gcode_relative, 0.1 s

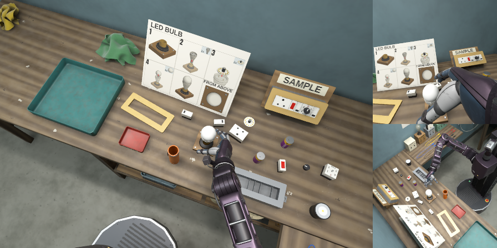R 584 -76 190, 16 73 -67, 98 -22 -1, 81, tips 13 -11 103, 20 89 104, 5 90 105, -9 34 56, -18 33 50. Base. Camera 302 -150 980, 34 20 -92, 53 -85 1

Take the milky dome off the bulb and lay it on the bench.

G91 G1 X10.6 Y-1.7 Z-8.3 A1.4 B-0.5 C-0.4 S80.6
